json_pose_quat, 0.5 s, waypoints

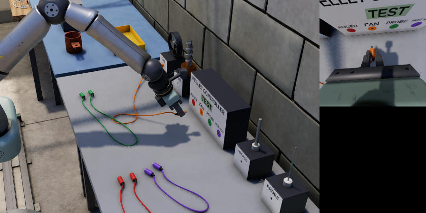R 704 -174 65, 50 0 -87, 1 -100 0, 14. Base. Camera 186 -1316 925, 30 78 -56, 93 -35 1
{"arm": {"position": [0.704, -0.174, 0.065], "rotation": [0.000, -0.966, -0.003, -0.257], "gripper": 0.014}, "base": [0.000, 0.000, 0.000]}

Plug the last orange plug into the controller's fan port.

{"arm": {"position": [0.721, -0.174, 0.054], "rotation": [0.000, -0.966, -0.003, -0.259], "gripper": 0.000}}
